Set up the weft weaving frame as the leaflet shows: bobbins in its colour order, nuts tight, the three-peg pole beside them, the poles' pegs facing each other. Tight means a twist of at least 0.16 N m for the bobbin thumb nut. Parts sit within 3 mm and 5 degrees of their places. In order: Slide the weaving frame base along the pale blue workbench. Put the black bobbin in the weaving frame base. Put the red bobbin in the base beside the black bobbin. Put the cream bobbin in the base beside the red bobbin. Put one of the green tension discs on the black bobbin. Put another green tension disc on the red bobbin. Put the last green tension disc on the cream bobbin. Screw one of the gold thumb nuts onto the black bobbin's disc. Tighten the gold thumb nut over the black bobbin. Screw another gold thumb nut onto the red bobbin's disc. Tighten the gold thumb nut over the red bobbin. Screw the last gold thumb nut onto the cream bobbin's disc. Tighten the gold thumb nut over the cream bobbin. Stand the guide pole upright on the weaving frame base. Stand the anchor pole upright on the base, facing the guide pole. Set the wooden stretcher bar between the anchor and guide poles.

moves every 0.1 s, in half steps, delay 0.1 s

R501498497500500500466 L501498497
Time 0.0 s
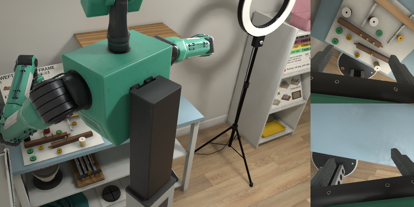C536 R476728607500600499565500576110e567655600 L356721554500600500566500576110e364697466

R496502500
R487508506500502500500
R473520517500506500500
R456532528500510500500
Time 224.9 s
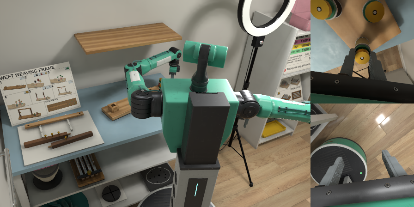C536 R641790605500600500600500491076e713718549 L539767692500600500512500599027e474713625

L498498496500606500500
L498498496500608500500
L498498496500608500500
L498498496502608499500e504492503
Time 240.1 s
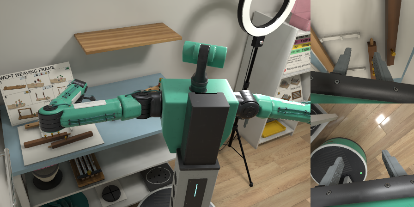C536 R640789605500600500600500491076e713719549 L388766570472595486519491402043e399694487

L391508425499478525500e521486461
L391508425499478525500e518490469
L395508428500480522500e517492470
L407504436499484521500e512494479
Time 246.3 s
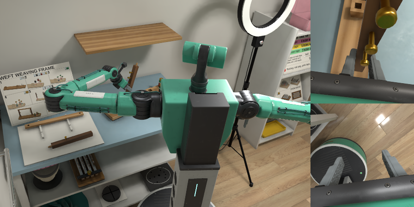C536 R640789605500600500600500491076e713719549 L469747631547577543562506422023e391700533

L593490569516498473500e514502589
L577492554514498478500e516510575
L554494539510498484500
L533496522506498490500
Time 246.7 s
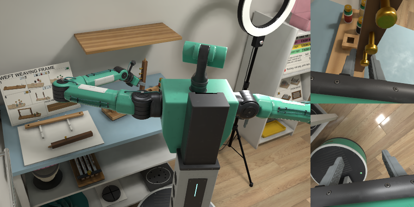C536 R640790605500600500600500491076e713718549 L490746647561560551564501423023e394701552

L515498508
L505498502501500497500
hold
hold
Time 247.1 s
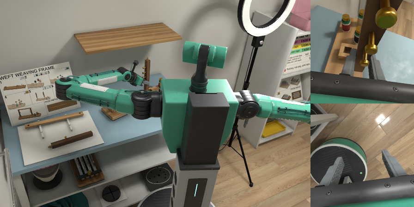C536 R640790605500600500600500491076e713718549 L496745651564555554565500424023e395702556

hold
hold
L499498498
hold
hold
L498498496
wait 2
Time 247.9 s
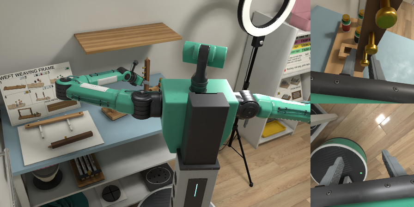C536 R640790605500600500600500491076e713718549 L496745651564554554564500424023e395702556

L504498509
L509500523
L515504541
L520506557
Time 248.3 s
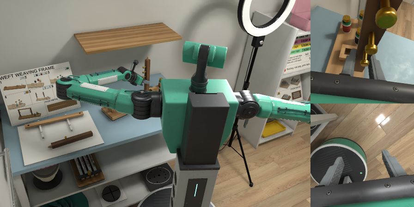C536 R640789604500600500600500491076e713718549 L496745653564554554564499424023e396702558

L524510564
L522514560
L516520543
L509524523
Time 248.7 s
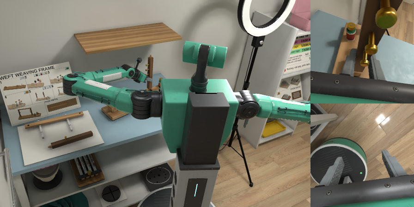C536 R640790605500600500600500491076e713718549 L501748666564555554564499423023e401704571

L502526508
L498522501e503502507
L499516498
L501510497
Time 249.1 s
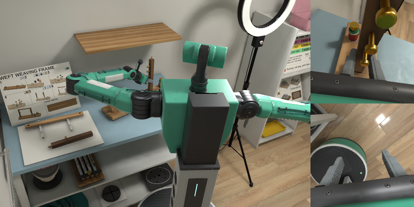C536 R640790605500600500600500491076e713718549 L502754670564554554564499424023e403706574

L501508497
hold
hold
L501498497
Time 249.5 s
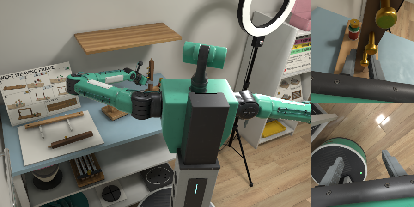C536 R640789605500600500600500491076e713718549 L502756670564554554565500424023e403706575

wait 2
L501506497
L501518497
L499528498
L499532498
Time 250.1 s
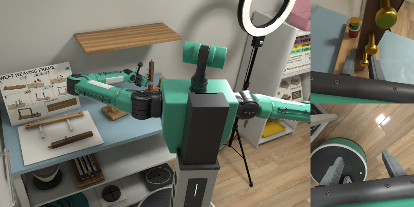C536 R640790605500600500600500491076e713718549 L502758670564554554564500424023e403707575

L499526498
L499516498
L501508497
hold
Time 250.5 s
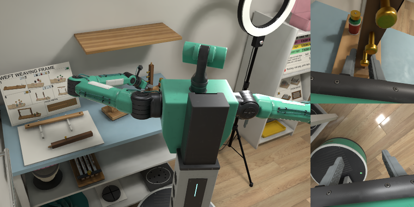C536 R640789605500600500600500491076e713718549 L502763670564554554564500424023e404710575

hold
L499498498500500500500
hold
hold
hold
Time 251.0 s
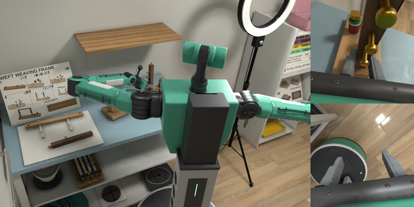C536 R640790605500600500600500491076e713718549 L502763670564554554564500424023e404710575

L499500498500500500520
hold
hold
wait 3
L497494495
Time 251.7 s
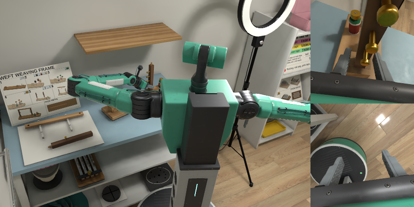C536 R640790605500600500600500491076e713718549 L502764670564554554564500424043e404710575

L493488490
L485476483
L475468472501500502500
L458468454499502503500
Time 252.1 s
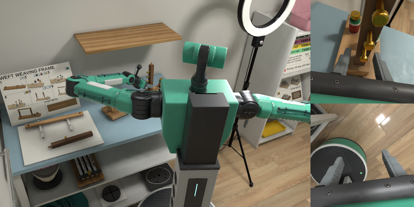C536 R640790605500600500600500491076e713718549 L500760668564554554564500424043e402709573

L442476434497502504500
L427490417495502504500
L420502407496504506500
L415510401494504507500
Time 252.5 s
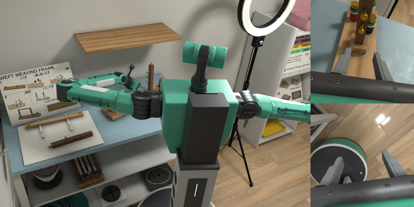C536 R640790605500600500600500491076e713718549 L487757653563557552564500423043e395706557

L413512397494504507500
L413514395494506507500
L413514395494506507500
L413514397494504507500
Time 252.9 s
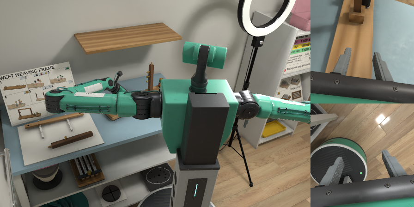C536 R640789604500600500600500491076e713718549 L470759635562562549561501421043e391703530

L412514398495504509500e513478379
L411514396494506507500e522484383
L411512396494506507500e529486384
L411512396494504507500e535486397
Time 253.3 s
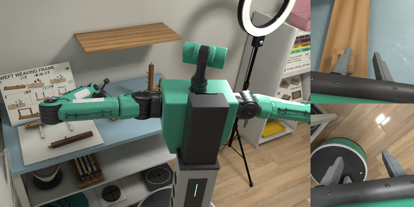C536 R640789604500600500600500491076e713719549 L449762611560567544558502419043e393698503

L413514395493504508500e539488404
L411514396493506508500
L411514396494506507500
L411514396494504507500
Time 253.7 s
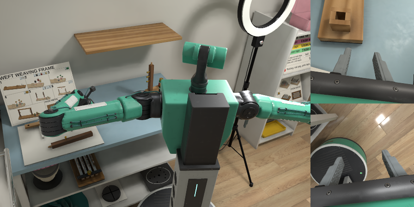C536 R640789604500600500600500491076e713719549 L431765590557572540556502417043e401695482

L410514394493504508500
L411514396493506508500
L414514399494506507500
L422512411494504507500
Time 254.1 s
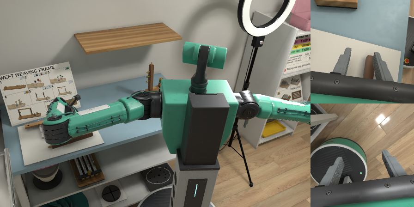C536 R640789604500600500600500491076e713719549 L412768569555576535553501415043e410693468

L435508425494502505500
L455506446495502504500
L474504468
L489502485
